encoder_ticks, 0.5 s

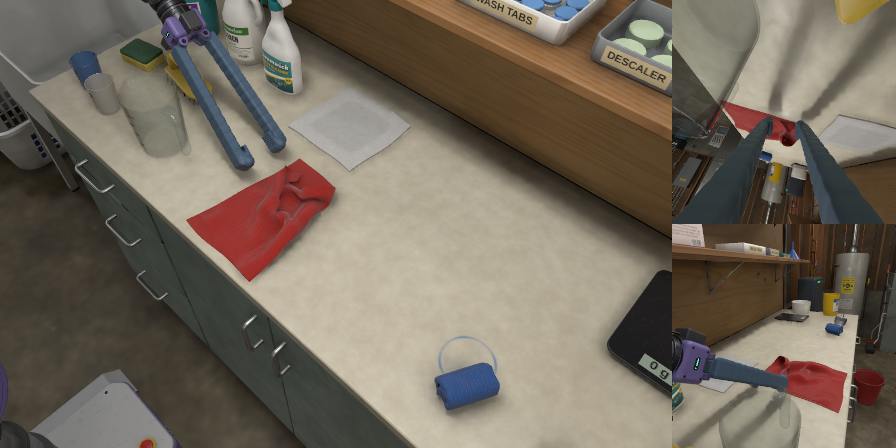R joints -20 65 82 -49 72 -40, 758 -54 49, -8 -79 -60, 99 -2 -12, 59. Torso joints 312. Camera 277 -747 882, 43 42 -80, 69 -72 -1
1825,2783,2984,1486,2862,1598,59,312

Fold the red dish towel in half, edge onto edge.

1932,2612,3115,1650,2648,1473,101,312
